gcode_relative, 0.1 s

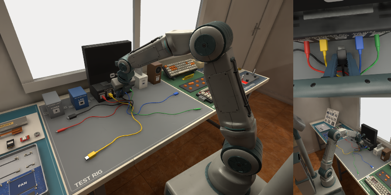R 619 205 46, 40 4 -91, 10 -99 0, 20. Camera -73 477 505, 71 -45 -54, -51 -86 4

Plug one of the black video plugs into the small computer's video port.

G91 G1 X0.8 Y0.2 Z-0.4 A-0.1 B0.2 C0.3 S0.0
